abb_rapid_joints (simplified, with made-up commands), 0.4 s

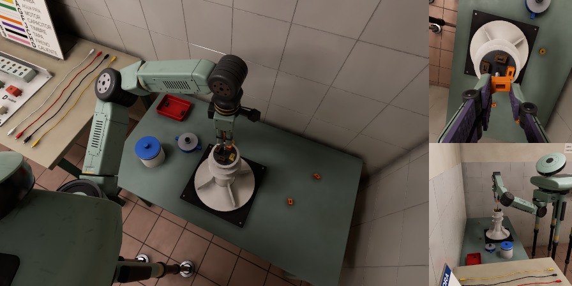R joints -3 112 63 99 63 112 -12, 491 -340 409, 0 1 -100, 100 -9 0, 23. Torso joints 605. Base. Camera 134 -370 1029, 47 9 -88, 13 -99 -3
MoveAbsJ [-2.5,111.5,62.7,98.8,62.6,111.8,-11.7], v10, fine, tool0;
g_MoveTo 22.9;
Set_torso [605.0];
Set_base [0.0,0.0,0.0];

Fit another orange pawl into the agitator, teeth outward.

MoveAbsJ [0.2,107.4,68.9,103.7,67.1,105.2,-2.3], v200, fine, tool0;
g_MoveTo 13.5;
Set_base [-0.1,0.0,0.0];
